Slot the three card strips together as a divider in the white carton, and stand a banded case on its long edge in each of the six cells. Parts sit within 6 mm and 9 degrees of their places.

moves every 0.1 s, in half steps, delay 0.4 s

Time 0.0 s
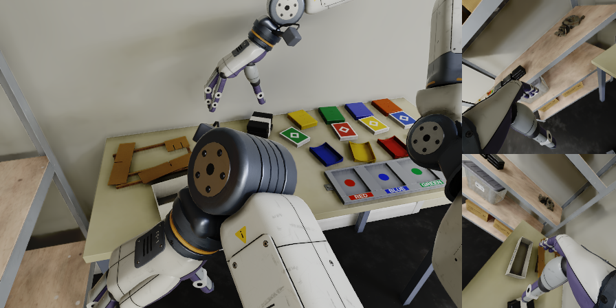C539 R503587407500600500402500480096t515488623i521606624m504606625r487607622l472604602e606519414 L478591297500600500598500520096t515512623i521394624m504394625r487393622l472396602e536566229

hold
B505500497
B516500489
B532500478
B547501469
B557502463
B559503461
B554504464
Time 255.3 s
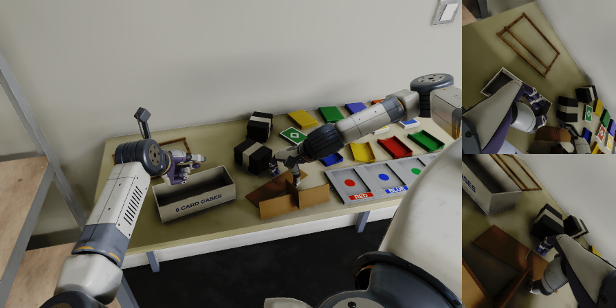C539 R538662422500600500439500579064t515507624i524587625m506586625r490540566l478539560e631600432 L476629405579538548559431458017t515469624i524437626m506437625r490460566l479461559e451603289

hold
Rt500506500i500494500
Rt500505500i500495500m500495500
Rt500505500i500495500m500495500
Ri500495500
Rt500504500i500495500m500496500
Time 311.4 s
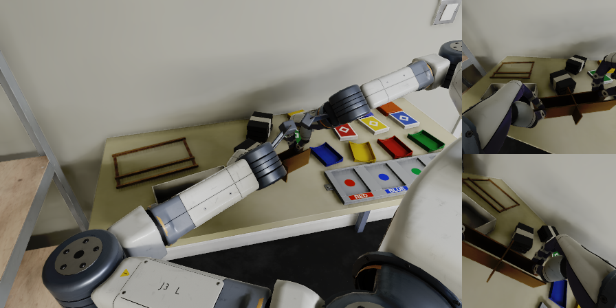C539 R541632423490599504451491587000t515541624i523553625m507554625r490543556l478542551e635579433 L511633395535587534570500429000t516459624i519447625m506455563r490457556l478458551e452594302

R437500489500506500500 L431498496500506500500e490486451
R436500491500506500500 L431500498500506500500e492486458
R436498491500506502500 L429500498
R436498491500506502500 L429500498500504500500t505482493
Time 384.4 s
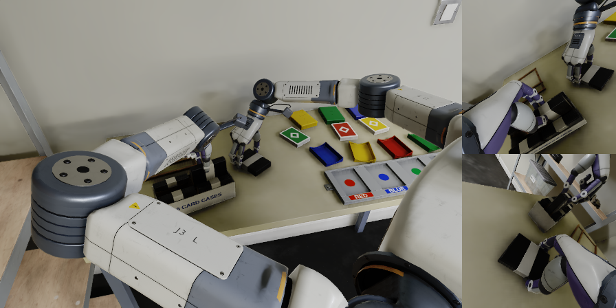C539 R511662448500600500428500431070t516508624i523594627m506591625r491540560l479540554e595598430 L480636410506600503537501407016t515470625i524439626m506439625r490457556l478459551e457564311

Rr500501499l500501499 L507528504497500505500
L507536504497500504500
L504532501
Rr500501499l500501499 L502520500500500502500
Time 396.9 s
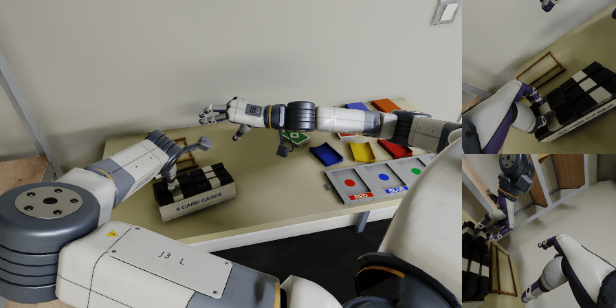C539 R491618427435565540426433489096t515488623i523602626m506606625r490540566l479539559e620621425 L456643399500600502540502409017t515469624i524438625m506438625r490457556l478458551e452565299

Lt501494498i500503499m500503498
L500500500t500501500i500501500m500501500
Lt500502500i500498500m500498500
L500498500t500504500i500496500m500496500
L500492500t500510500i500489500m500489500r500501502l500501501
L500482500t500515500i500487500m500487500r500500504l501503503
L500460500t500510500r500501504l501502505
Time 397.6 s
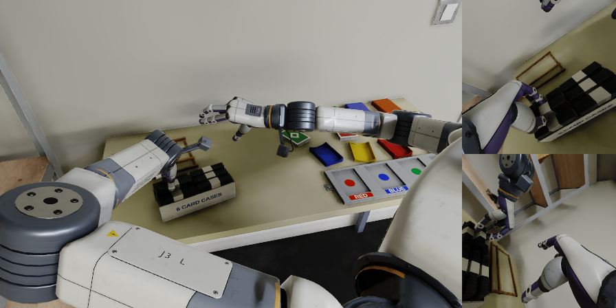C539 R491618427435565540426433489096t515488623i523602626m506606625r490540566l479539559e620621425 L456643399500600502540502409018t515471624i524437625m507437625r490457556l478458551e452565300

L500440500
L500426502i500499500m500499500r500503504l500500502
L500428500r500502505l500499503e507464487
L500442500e508466491
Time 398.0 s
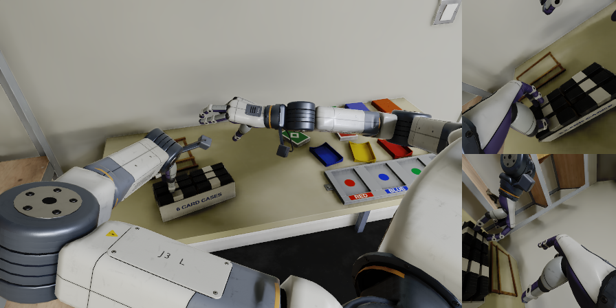C539 R491618427435565540426433489096t515488623i523602626m506606625r490540566l479539559e620621425 L457641399500600502540502409042t515482624i524425625m507425625r490458559l478460553e452564299

L498462500t500499500l500500503e505478495
L500484500r500500501
hold
hold
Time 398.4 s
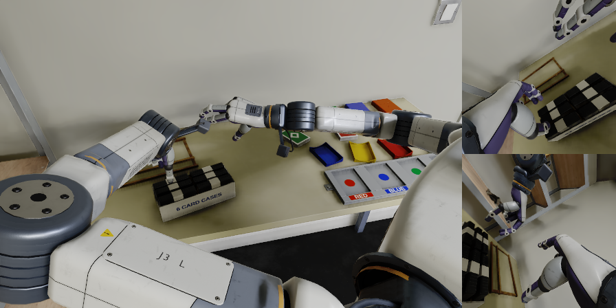C539 R491618427435565540426433489096t515488623i523602626m506606625r490540566l479539559e620621425 L456628399500600502540502409046t515484624i524423625m507423625r490460564l478460557e454557296

Ll501500501
hold
hold
hold
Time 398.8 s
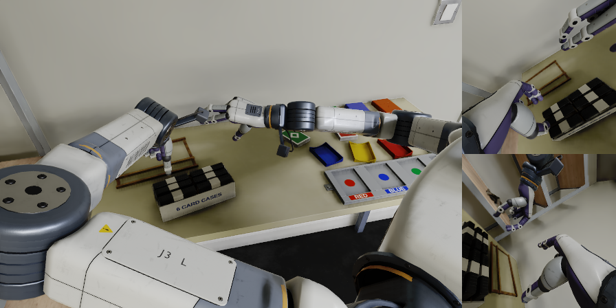C539 R491618427435565540426433489096t515488623i523602626m506606625r490540566l479539559e620621425 L456624399500600502540502409046t515484624i524423625m507423625r490460566l478461559e454556296

hold
hold
hold
hold
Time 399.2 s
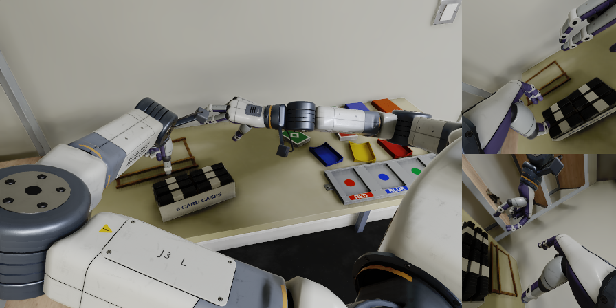C539 R491618427435565540426433489096t515488623i523602626m506606625r490540566l479539559e620621425 L456625399500600502540502409046t515484624i524423625m507423625r490460566l479461560e454556296

hold
hold
hold
hold
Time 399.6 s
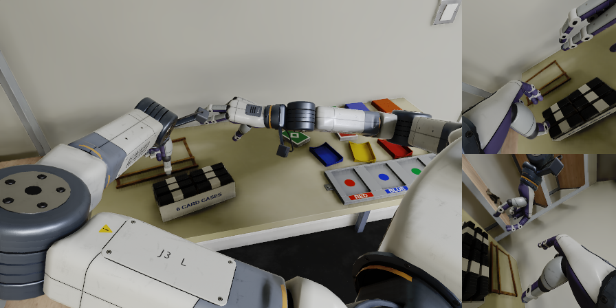C539 R491618427435565540426433489096t515488623i523602626m506606625r490540566l479539559e620621425 L456625399500600502540502409046t515484624i524423625m507423625r490460566l479461560e454556296

done
